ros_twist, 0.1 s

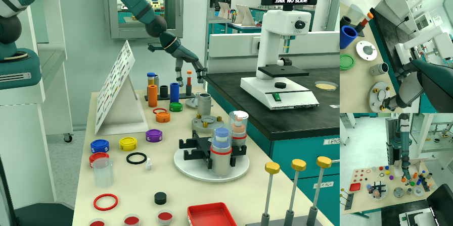R 643 -239 161, 1 -32 -95, 100 1 1, 67, tips 15 6 125, 22 88 125, 4 88 125. Base. Camera 67 -1152 485, 43 81 -39, 88 -47 0

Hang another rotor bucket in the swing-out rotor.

twist: {linear: {x: 0.197, y: 0.063, z: -0.103}, angular: {x: -0.24, y: 0.04, z: 0.42}}
gripper: {position: 0.068}
thumb: {thumb_x: 0.000, thumb_y: 0.000, thumb_z: 0.000}
index: {index_x: 0.000, index_y: 0.000, index_z: 0.000}
middle: {middle_x: 0.000, middle_y: 0.000, middle_z: 0.000}
cmd_vel: {linear: {x: 0.000, y: 0.000}, angular: {z: 0.00}}
